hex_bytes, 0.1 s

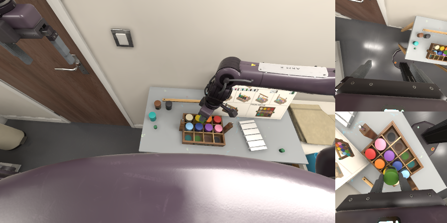R 182 582 284, 0 100 1, -62 1 -79, 40. L -333 256 301, 0 100 0, 100 0 0, 110. Base. Head 0 62. Camera 729, 0 88 47, 100 0 0

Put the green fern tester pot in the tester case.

8958ED7ED8028038BEB94800800800800800800000800800800800800
